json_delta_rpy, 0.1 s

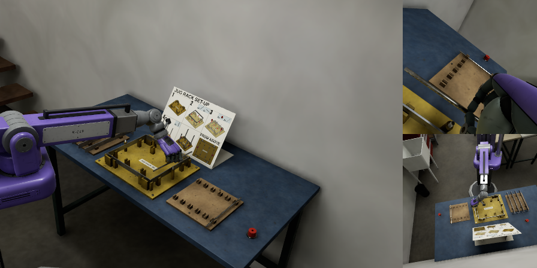R 666 -5 103, 7 3 -100, 38 -93 0, 0, tips 18 39 104, 20 53 103, 7 33 71, -8 29 64, -17 31 57. Base. Camera -5 -1280 1105, 46 73 -50, 87 -49 9

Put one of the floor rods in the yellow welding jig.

{"arm": {"position": {"x": -7.7, "y": 21.6, "z": -1.1}, "grip": 0.01}}
